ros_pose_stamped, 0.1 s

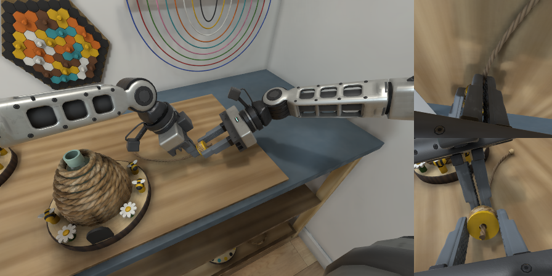R 437 -175 57, 15 85 -50, 98 -18 0, 36. L 442 -147 49, -9 -49 -87, 99 -17 -1, 4. Base. Head -24 43. Camera 115 -34 416, 67 -30 -68, -41 -91 0
right_pose: {position: {x: 0.4370, y: -0.1748, z: 0.0568}, orientation: {x: -0.665, y: -0.555, z: -0.384, w: 0.320}}
right_gripper: {position: 0.0363}
left_pose: {position: {x: 0.4424, y: -0.1467, z: 0.0489}, orientation: {x: 0.739, y: 0.622, z: -0.199, w: 0.164}}
left_gripper: {position: 0.0036}
base: {forward: 0.0000, left: 0.0000, turn_left: 0.000}
head: {pan: -0.427, tilt: 0.751}

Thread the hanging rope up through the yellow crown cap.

right_pose: {position: {x: 0.4370, y: -0.1749, z: 0.0569}, orientation: {x: -0.665, y: -0.555, z: -0.384, w: 0.320}}
right_gripper: {position: 0.0283}
left_pose: {position: {x: 0.4425, y: -0.1467, z: 0.0489}, orientation: {x: 0.738, y: 0.622, z: -0.203, w: 0.166}}
left_gripper: {position: 0.0186}
head: {pan: -0.425, tilt: 0.751}
